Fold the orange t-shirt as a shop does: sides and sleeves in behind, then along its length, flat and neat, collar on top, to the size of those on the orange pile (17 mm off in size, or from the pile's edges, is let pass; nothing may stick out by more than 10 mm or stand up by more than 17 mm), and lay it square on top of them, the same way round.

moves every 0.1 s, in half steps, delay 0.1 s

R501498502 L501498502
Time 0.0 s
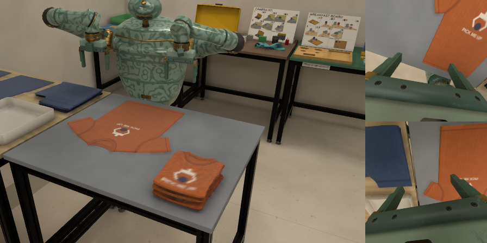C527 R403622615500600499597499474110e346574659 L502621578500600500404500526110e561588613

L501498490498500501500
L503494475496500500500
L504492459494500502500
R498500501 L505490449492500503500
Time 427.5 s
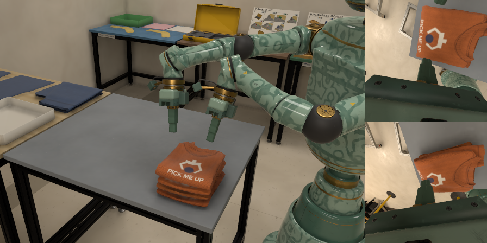C527 R497625474501594466538531587000e554573536 L526626462475594478539531587000e585588420

R509498503 L510500505500498500500 B504507494
R508500505500498500500 L509500506500496500500 B504507493
R510500505500496500500 L510498508 B505508493
R512498504 L512498507500498500500 B506509493
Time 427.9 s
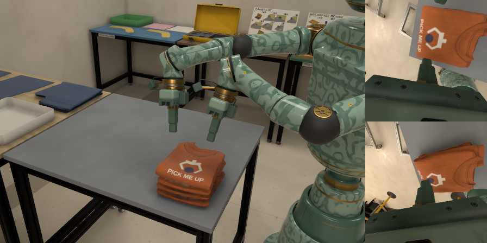C527 R497625474500594466539531587000e553573538 L526626463475594478539531587000e583588418

R509498503500496500500 L510500505500496500500 B506510493
R509498503 L512500507 B506510492
R513498506500496500500 L514498510500498500500 B506510491
R513500506 L514498510500496500500 B506511491
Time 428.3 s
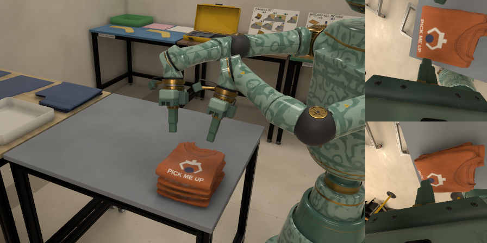C527 R497625474500594466538531587000e552574539 L526626462475594478539531587000e580587415

R513500506500496500500e495494515 L515498509500496500500 B507512491
R512498504 L514498507500496500500 B507512491
R512498504499496498500 L514500507500496500500 B507512490
R514498507499494498500 L516500511500496500500 B508512490
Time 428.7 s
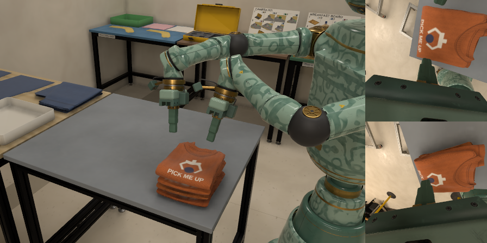C527 R497625474500594466539531587000e551573541 L526626462475594477538531587000e575586412

R516498506 L515498512500496500500 B508513489
R515500505502496499500 L514498510502496499500 B508514489
R516500506502496499500 L518498510502496499500 B508514489
R515498505500496500500 L518500510500496500500 B508514489
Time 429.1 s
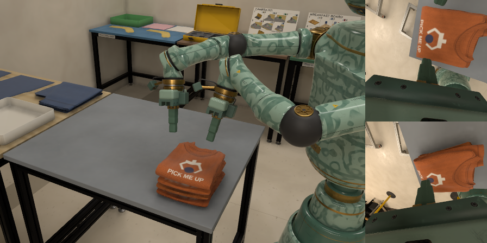C527 R497625474501594467539530587000e549573542 L526625462475594478539531587000e568584408

R514498507500494500500 L518500512500496500500 B509514489
R514498507500494500500 L518498512500494500500 B509514489
R516500506500496500500 L516498511500494500500 B509514488
R516500506500496500500 L516500511500496500500 B509514488
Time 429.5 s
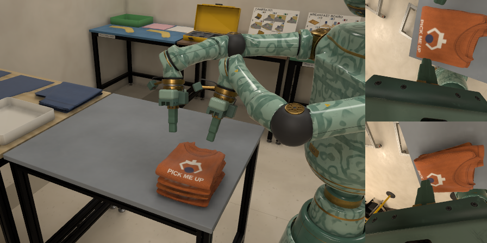C527 R497625474501594467538531587000e549573542 L526626462474594478538531587000e564582406

R516498506500494500500 L518498512500496500500 B508515488
R516498506 L518498512500496500500e498496508 B509515488
R516498506500496500500 L518498510500496500500e498496508 B509514488
R514500507500494500500 L516500511499494498500e498492508 B509515488
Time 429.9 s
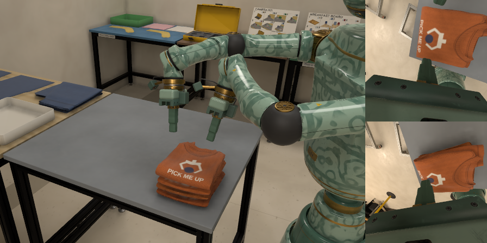C527 R497625474500594467539531587000e549573543 L526626462474594478539531587000e557581404

R517498508499494498500 L518498512499494498500e499492510 B509515488
R518498505499496498500 L518498510500496500500 B509515488
R515500505500496500500 L518500510500496500500 B508514489
R516500506500494500500 L518500512500496500500 B508514489
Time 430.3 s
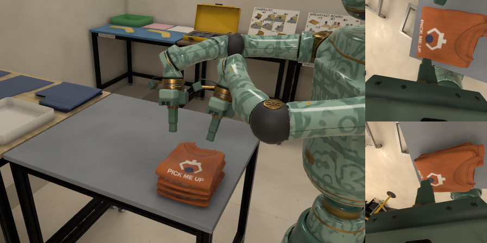C527 R497625474501594466539531587000e549574543 L526626462475594477539531587000e550579403

R516498506 L516498514500496500500 B509514489
R514498507500496500500 L516498511500494500500 B509514488
R513500506500496500500 L515500509 B508514489
R515498505500496500500 L516500511502496499500 B508513490
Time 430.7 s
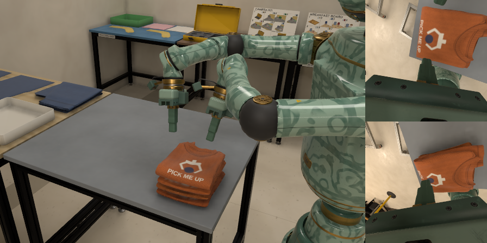C527 R497625474500594466539531587000e549574543 L525626462475594477538531587000e545577402

R516498506500494500500 L518498510502496499500 B508513489
R513500506 L515498509500496500500 B508513489
R513500506500496500500 L514500507500496500500 B507512490
R513498506500496500500 L514500507500496500500 B507512491
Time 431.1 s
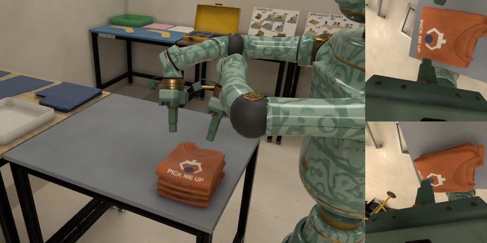C527 R497625474500594466539531587000e549574542 L526626462475594478539531587000e540575402

R515498505500496500500 L515498509500496500500 B507512491
R512498504502496499500 L514498510500496500500 B507511491
R509500503 L513498509 B506510492
R510500505500496500500 L512498507500498500500 B506510492
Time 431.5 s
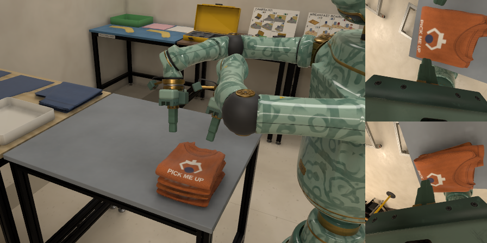C527 R497625474501594467539530587000e549574542 L526626462475594478539531587000e535573402

R512498504e504494509 L512500507500496500500 B506509492
R509498503500498500500 L512500507 B505509493
R508498505500498500500 L510498508500498500500 B505509493
R509498503500496500500 L510498505 B505508494
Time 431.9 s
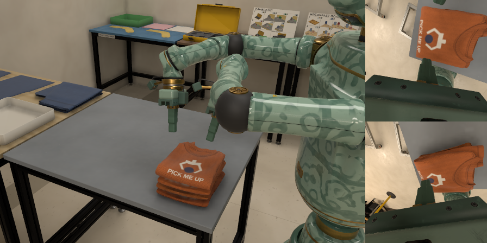C527 R497625474500594467539531587000e549573542 L526626462475594478539531587000e532573402

R508500502 L509500503500498500500 B504507494
R508500502 L508500505500498500500 B504506495
R508498502500498500500 L509498506500498500500 B504506495
R507498503 L508498505500498500500 B503505496
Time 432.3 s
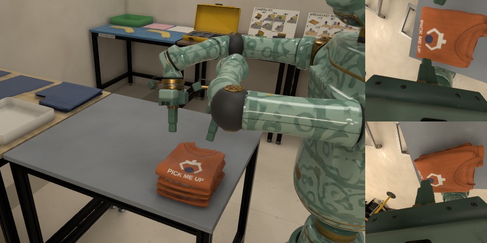C527 R497625474500594467538531587000e550573541 L526626463475594478539531587000e529571403

R506500501 L506500501500498500500 B502504497
R506500501 L507500503e501506502 B502504497
R504498502500498500500 Le501506502 B502503497
R503498501 L503498501500498500500 B502503498
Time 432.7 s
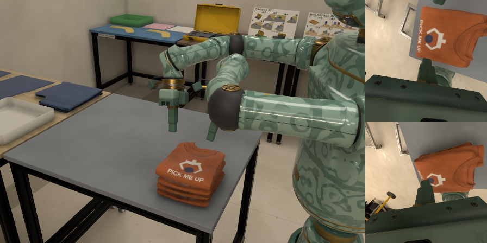C527 R497625474500594467539531587000e550573541 L526626462475594478539531587000e528572403

R503500501 B501502499
hold
R503498501 L503500501
hold
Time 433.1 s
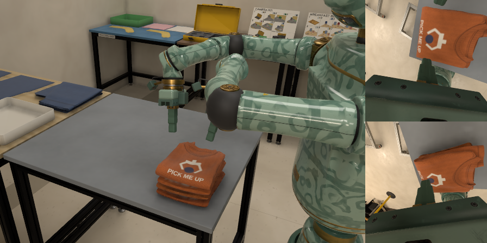C527 R497625474500594467538531587000e550573541 L525625462475594478538531587000e527571403

hold
R501500497500500500514 L501500497500500500514
R499506491504500500508 L502506492505500497508
R495512484511500498506 L502512484508498495500
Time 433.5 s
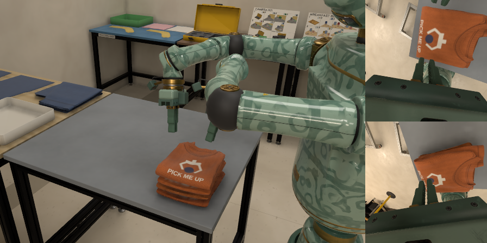C527 R497626473501595468538530588009e549573540 L526626462476595479539529587012e527573401

R492516477515500497500 L500516478512498492500
R491520475517498496512 L500518478513498491514
R492522477517498496500 L503522479515498490500
R492524477517498496506 L501524480516498492507
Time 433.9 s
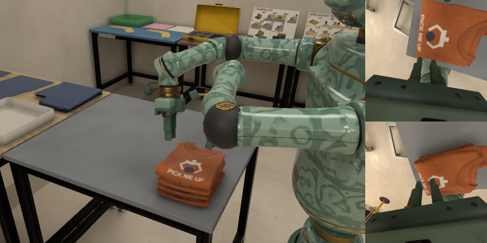C527 R495630469504597478538519590020e545573533 L526630458481597487539520590020e526577394

R494526480519500497500 L501526480518498491500
R495528482521500496504 L502528484517498489504e508556454
R498530489519498497500 L501530490515498490500e512556464
R500530496513498499503 L501530494512498492503e513546472
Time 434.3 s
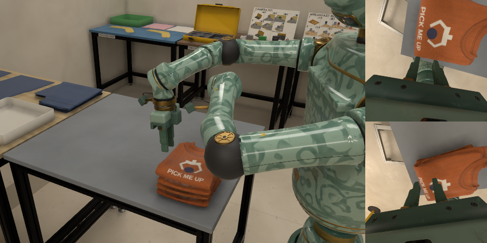C527 R493636465507599492538505592030e541573521 L526636454489599499539505592030e526588384

R499530498507500500500 L502530499
R500530500 L501530502502500499500
R503530501 L500528500
R502526499 L502526499
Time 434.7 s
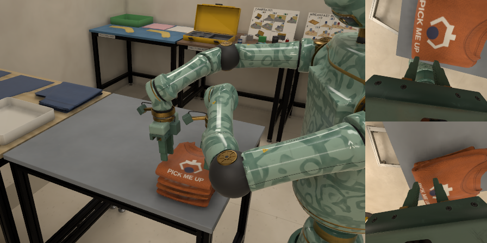C527 R493643465508600497538500593033e540576515 L526643454492600503538500592033e529596380

R502524499 L502524499
R500518500500500500505 L502520499500500500505
R500510500 L502512499
L500504500501500502497
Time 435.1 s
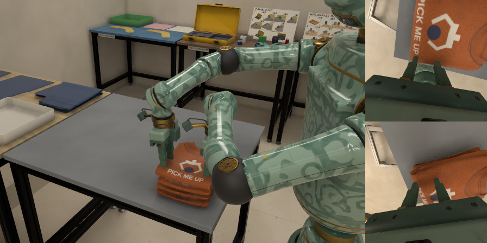C527 R493648465508600497538500593038e540579515 L526648454492600503538500592038e530600380

R503500501500500500497
R503498501 L503498501500500500500
hold
hold
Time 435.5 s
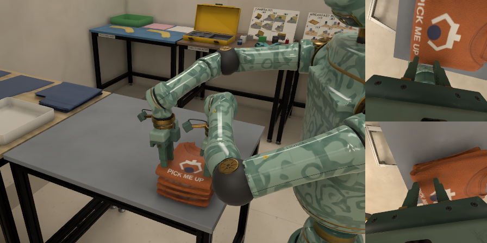C527 R493648465508600497538500593035e540580515 L526648454492600503538500592035e530601379

hold
R500502500 L500500500
R500506500 L500506500
R502510499 L501510502
R502510499498500501500 L503510501
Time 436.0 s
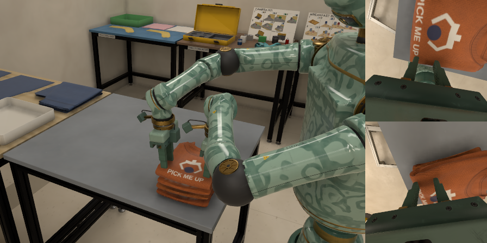C527 R493649465508600497538500593035e540580514 L526649454492600503538500592035e531601380

R500510500 L502510499
R500510500 L500510500
R502510499 L500510500
R502510499 L502510499
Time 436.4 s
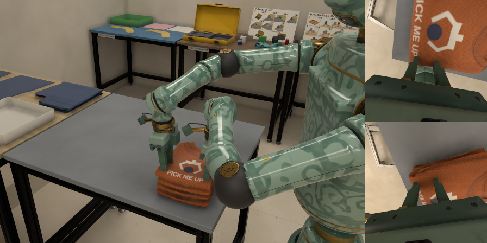C527 R493651465508600496538500593035e541582514 L526651454492600503538500592035e531603380

R502510499 L502510499e507516500
R500510500 L500510500
R500510500 L500510500
R500510500 L502512499
